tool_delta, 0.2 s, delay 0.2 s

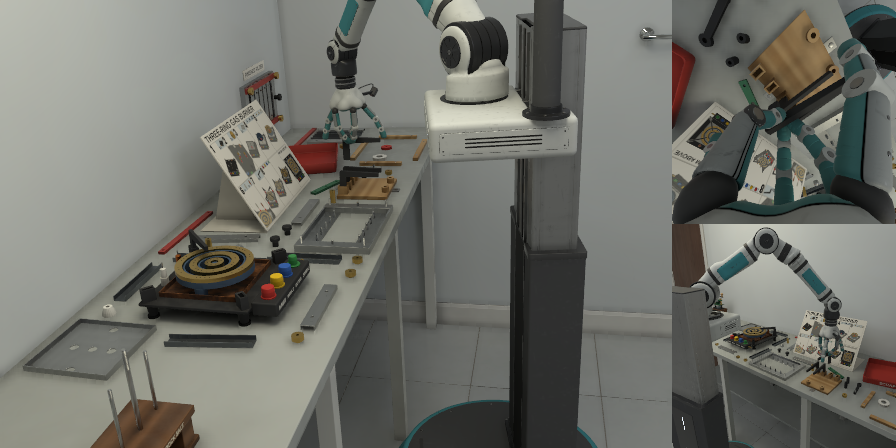R -1 574 2089, 3 100 -2, -32 -1 -95, 4, tips 0 -10 146, 89 -29 145, 6 8 146, -6 8 147, -90 -29 145. Base. Camera 735, -3 37 93, 100 8 0

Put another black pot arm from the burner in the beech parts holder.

R498483550501500493496t500519487i500500500m490486489r510486489l500500500 B500500500
